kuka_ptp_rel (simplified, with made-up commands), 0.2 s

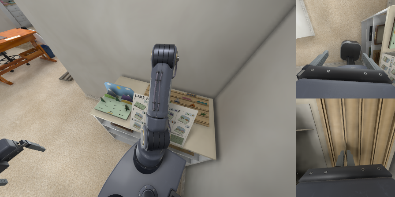R joints 49 25 -25 103 6 36 93, 204 -582 908, 0 0 -100, 22 -98 0, 8. L joints -30 16 -12 96 -16 76 23, 420 150 1153, 0 0 -100, 0 -100 0, 110. Torso joints 582. Base. Head -58 52. Camera 12 -65 1589, 33 -52 -79, -85 -53 0

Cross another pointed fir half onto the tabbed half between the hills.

R: GRIP(0.0)
